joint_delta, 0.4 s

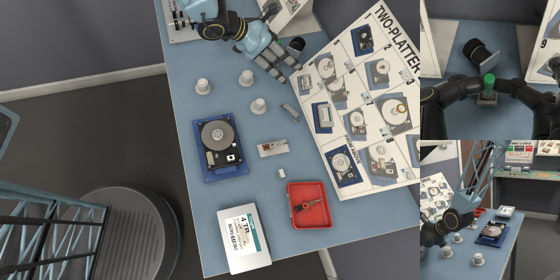R joints -71 75 -16 84 60 -29 78, 637 679 65, 77 26 -58, 32 -95 0, 7, tips 0 -18 157, 30 95 176, 0 12 159, -30 103 173. Torso joints 696. Camera 472 103 658, -4 37 -93, 99 10 -1

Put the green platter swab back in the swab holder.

R502507502494499498501493t500514493i500500500m500479487r500505497
